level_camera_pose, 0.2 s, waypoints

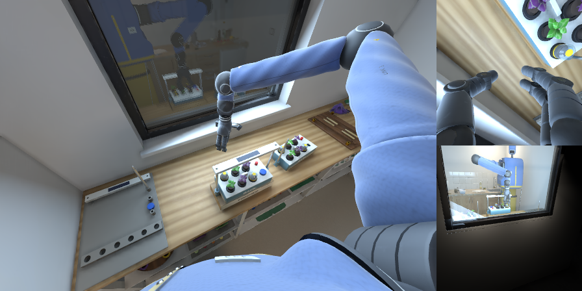R 35 640 597, 1 100 -1, -34 0 -94, 46, tips 0 -35 177, 15 33 178, -15 34 178. Base. Camera 885, 0 74 67, 100 0 0
R509660399501600499466500406046t500500500i500500500m500500500 B500500500

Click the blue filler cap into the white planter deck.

R495664391500600499460499408046
